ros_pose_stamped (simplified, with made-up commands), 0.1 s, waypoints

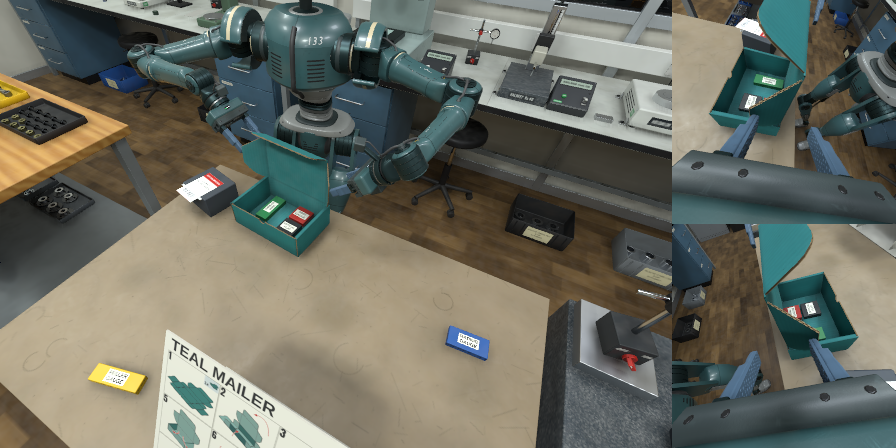R 360 -64 184, 21 73 -65, 96 -28 0, 68. L 456 251 185, -23 -72 -65, -96 29 1, 68. Base. Camera 1072 399 719, -65 -17 -74, -29 96 3
right_pose: {position: {x: 0.3603, y: -0.0639, z: 0.1838}, orientation: {x: -0.726, y: -0.545, z: -0.337, w: 0.251}}
right_gripper: {position: 0.0680}
left_pose: {position: {x: 0.4557, y: 0.2508, z: 0.1850}, orientation: {x: 0.543, y: -0.730, z: 0.243, w: 0.338}}
left_gripper: {position: 0.0681}
base: {forward: 0.0000, left: 0.0000, turn_left: 0.000}

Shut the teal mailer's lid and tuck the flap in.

right_pose: {position: {x: 0.3782, y: -0.0258, z: 0.1880}, orientation: {x: -0.771, y: -0.478, z: -0.315, w: 0.280}}
right_gripper: {position: 0.0664}
left_pose: {position: {x: 0.4546, y: 0.2095, z: 0.1889}, orientation: {x: 0.600, y: -0.683, z: 0.213, w: 0.358}}
left_gripper: {position: 0.0711}
base: {forward: 0.0000, left: 0.0001, turn_left: 0.000}
